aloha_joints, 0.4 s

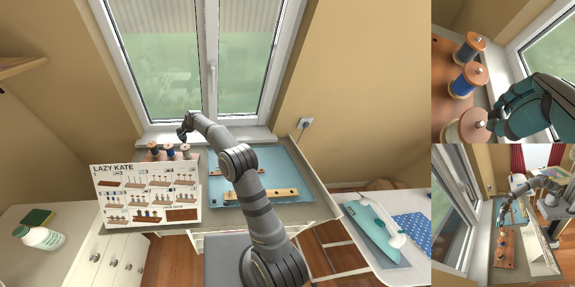R joints -21 48 6 56 10 41 -24, 611 293 183, 0 0 -100, 74 67 0, 13, tips 13 27 105, 18 53 105, 4 52 106. Torso joints 588. Base. Camera 22 154 717, 72 -5 -69, -6 -100 0
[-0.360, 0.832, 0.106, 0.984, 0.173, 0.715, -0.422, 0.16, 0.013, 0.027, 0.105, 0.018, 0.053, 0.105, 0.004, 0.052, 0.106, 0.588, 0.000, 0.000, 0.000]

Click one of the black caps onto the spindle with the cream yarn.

[-0.360, 0.835, 0.108, 0.991, 0.174, 0.706, -0.424, 0.00, 0.014, 0.038, 0.101, 0.018, 0.046, 0.103, 0.004, 0.046, 0.104, 0.588, 0.000, 0.000, 0.000]
